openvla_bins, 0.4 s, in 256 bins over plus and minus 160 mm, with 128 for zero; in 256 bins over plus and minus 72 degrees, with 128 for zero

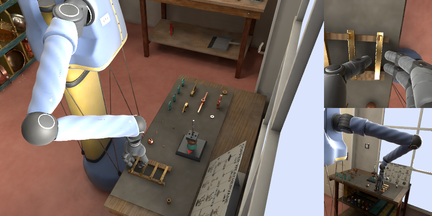R -140 291 1628, -3 68 73, -92 -30 24, 27, tips 0 -26 177, 15 24 178, -15 24 178. Base. Camera 1413, -3 -70 -72

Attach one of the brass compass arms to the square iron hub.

128 129 128 128 128 128 35 128 132 128 128 125 128 128 125 128 128 128 128
